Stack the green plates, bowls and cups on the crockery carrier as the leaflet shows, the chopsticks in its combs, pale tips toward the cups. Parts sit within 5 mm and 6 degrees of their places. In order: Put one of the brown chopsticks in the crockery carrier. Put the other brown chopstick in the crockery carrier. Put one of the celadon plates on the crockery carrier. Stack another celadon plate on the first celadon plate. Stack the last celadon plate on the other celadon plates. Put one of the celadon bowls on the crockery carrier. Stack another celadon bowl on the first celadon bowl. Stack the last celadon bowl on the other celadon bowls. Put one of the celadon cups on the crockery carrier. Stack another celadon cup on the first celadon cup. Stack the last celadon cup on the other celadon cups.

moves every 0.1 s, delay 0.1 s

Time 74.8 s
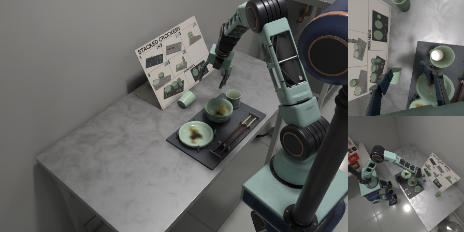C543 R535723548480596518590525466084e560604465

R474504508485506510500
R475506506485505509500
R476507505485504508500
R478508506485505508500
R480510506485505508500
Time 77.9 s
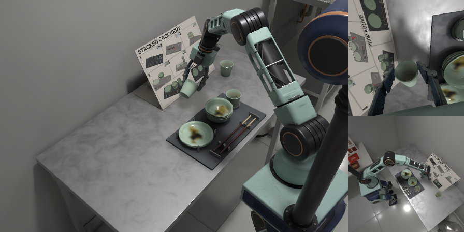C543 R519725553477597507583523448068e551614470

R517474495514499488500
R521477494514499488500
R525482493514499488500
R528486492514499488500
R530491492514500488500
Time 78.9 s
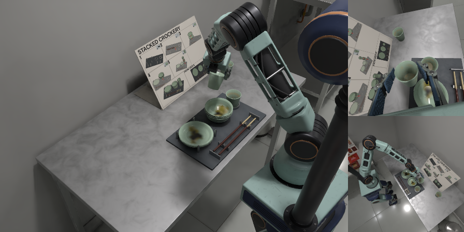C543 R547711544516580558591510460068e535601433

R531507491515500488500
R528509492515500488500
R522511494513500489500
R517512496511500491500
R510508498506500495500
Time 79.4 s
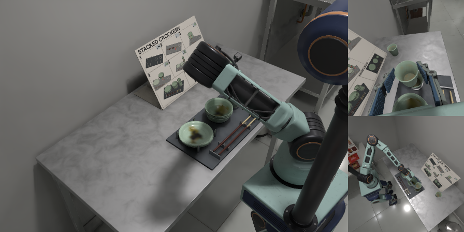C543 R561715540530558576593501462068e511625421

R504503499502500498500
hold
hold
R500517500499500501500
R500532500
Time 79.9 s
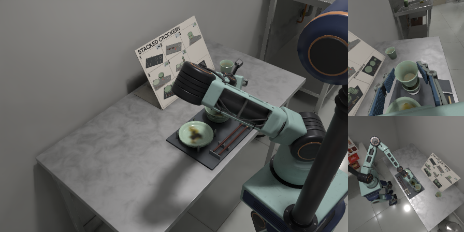C543 R563717539532554578593500462068e509629421

R500533501499500500500
R499524500
R500514499499501501500
R500506500500500501513
hold
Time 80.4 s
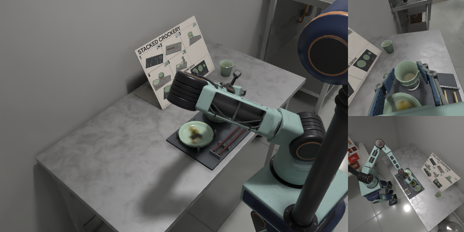C543 R563731540532555577592501461068e505639425

R500500500499500500500
hold
hold
hold
R500487502
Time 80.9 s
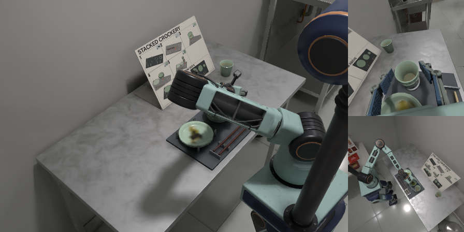C543 R563731540531556577592500462081e506638426

R500476508498498500500
R500481525494494501500
R501491542490490501500
R501496552488488501500
R500497551488488502503
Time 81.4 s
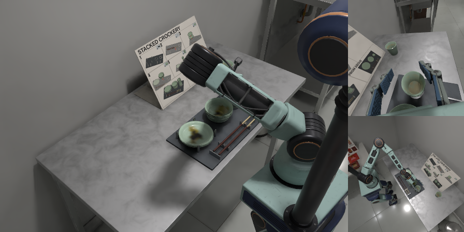C543 R563723553523564573596497472081e524617445

R500497547489489502500
R500499541491490502500
R500501537491490502500
R500501538491490502500
R500501540491491502500
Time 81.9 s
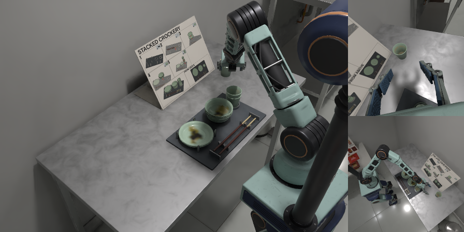C543 R564723577509577563599495491084e559609471

R499504542490490502500e560521540
R499507547489488502500
R499511546489488503500
R501514540491490503500
R500512524494493502500
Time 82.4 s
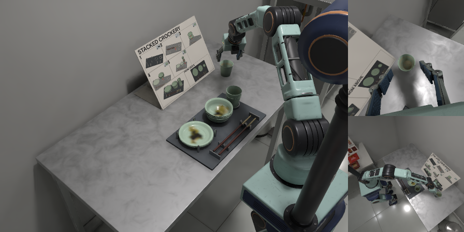C543 R565726601497588547599498511084e585631492

R498507509
R497503502500499501500
hold
hold
R500512500
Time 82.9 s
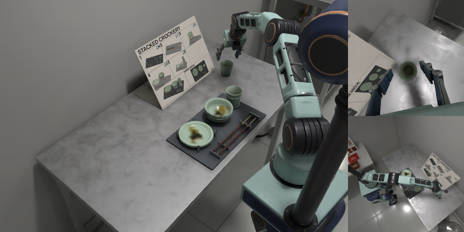C543 R564728605493590543599500515084e586636494

R500523500
R499526501
R499520501500500500474
R500512500
R500505500
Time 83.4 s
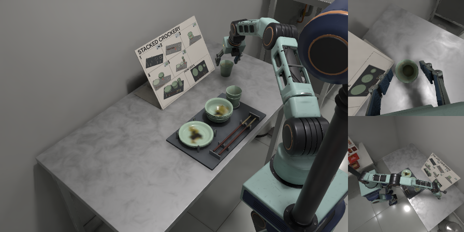C543 R564739606493590543599500515079e585642496

hold
hold
R500501499
hold
hold
R500485499
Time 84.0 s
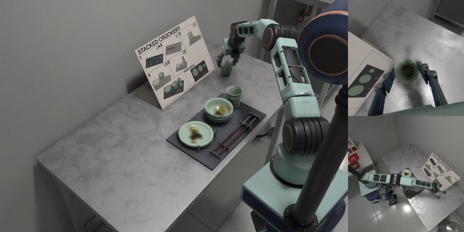C543 R564739606493590543599500515068e585642496

R500467497500501500500
R500453493501503500500
R500453485500503500500
R500457475499503500500
R500464465499503500500
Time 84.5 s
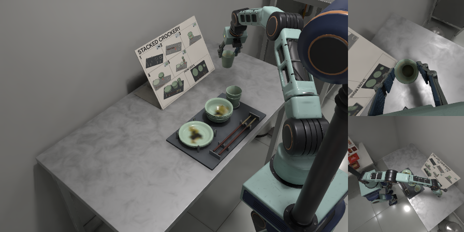C543 R564717599495590544599500511068e585623488

R500474457500503500500
R500483452499503500500
R500489449499504500500
R500493448499504500500
R499497447499503500500
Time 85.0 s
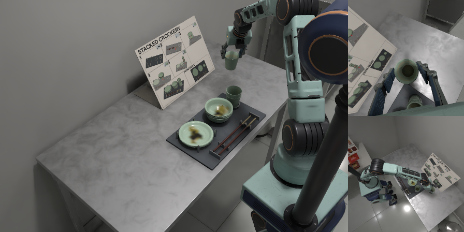C543 R564708572497589545600501505068e583600468

R500499449499503499500
R500502448499503499500
R499503450499503500500
R500505456499503500500
R500507466498502500500
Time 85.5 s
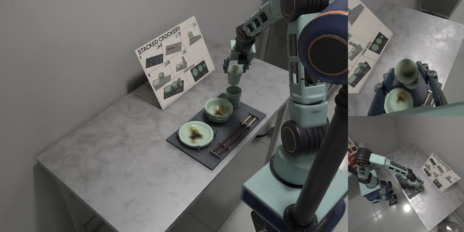C543 R564709545500589545600500499068e579589450

R500505481
R500502495
hold
hold
R500516501501501499500
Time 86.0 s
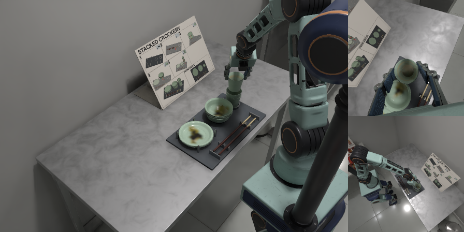C543 R564711540500590543600500498068e579588448

R500531501
R499534501
R500525500501500500500
R500514499
R499506499500500500513
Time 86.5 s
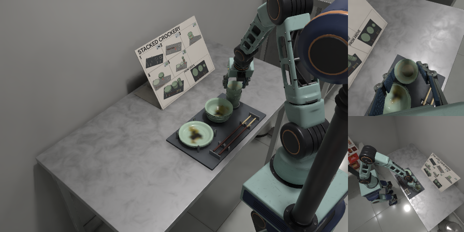C543 R564725541502589545600500497068e571593455

R500501500
hold
hold
hold
hold
R500488500
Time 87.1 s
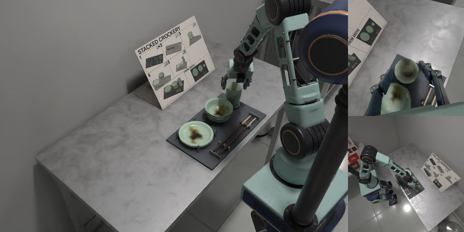C543 R563725541502590545600500497081e571593456

R500474499500500500519e515489484
R500462496e520484475
R500456492e520482470
R499455487e517483465
R500457484e514486464
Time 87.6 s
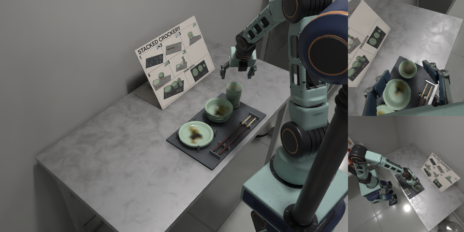C543 R563705537502589545600500497100e580585441

R499463485e511489467
R500471487500501500500e508492474
R499485492
hold
hold
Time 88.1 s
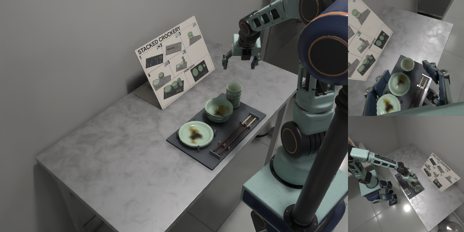C543 R563692532502589545600500496100e583581430

hold
hold
hold
hold
hold
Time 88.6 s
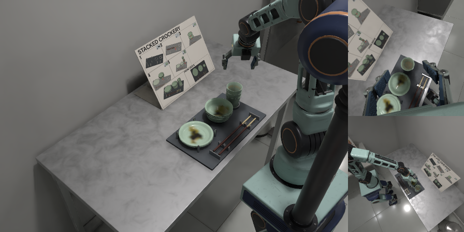C543 R563692532502589545600500496100e583582430

hold
hold
hold
hold
hold
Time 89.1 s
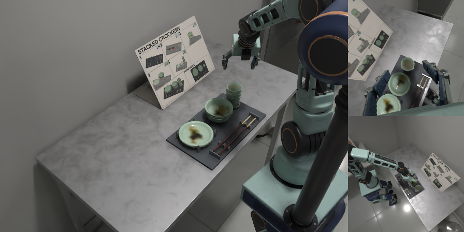C543 R563692532502589545600500497100e583582430

done
